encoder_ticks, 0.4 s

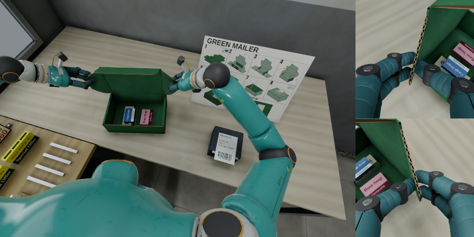R joints 53 49 -21 116 -113 75 -86, 526 -109 193, 44 55 -71, 78 -62 1, 0, tips 0 -6 144, 12 7 146, -12 11 146. L joints 105 92 -101 120 -85 24 -88, 512 211 195, 50 -51 -70, -72 -69 0, 0, tips 0 7 144, 12 -5 146, -12 -9 146. Torso joints 461. Base. Camera 99 -154 706, 47 3 -88, 8 -100 1
2653,2611,1809,3363,764,2904,1065,0,0,-6,144,12,7,146,-12,11,146,3242,3091,904,3415,1085,2320,1050,0,0,7,144,12,-5,146,-12,-9,146,461,0,0,2048

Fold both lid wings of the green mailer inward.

2670,2567,1759,3472,557,3003,1358,0,0,14,133,12,-8,138,-12,-9,137,3183,3070,1004,3545,631,2478,1661,0,0,-12,132,12,9,139,-12,11,136,460,0,0,2048
